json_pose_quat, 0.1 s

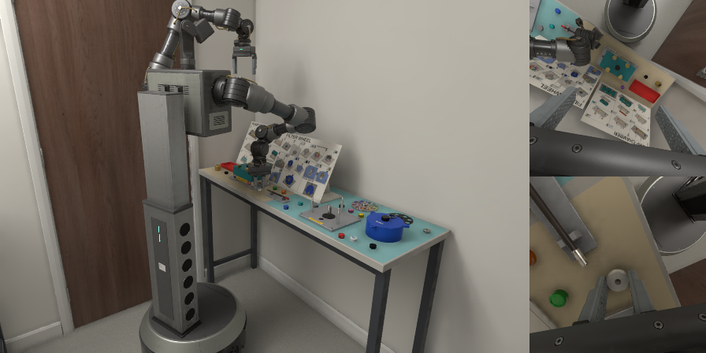R 324 -193 30, 0 0 -100, -84 54 0, 29. L 384 -50 606, 0 0 -100, 0 100 0, 110. Base. Camera -1069 -1198 639, 78 55 -30, 58 -82 1
{"right": {"position": [0.324, -0.193, 0.030], "rotation": [0.002, 0.479, -0.878, -0.002], "gripper": 0.029}, "left": {"position": [0.384, -0.050, 0.606], "rotation": [0.000, 0.000, -1.000, 0.000], "gripper": 0.110}, "base": [0.000, 0.000, 0.000]}

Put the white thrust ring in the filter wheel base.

{"right": {"position": [0.320, -0.210, 0.070], "rotation": [0.002, 0.471, -0.882, -0.002], "gripper": 0.019}, "left": {"position": [0.384, -0.049, 0.606]}}
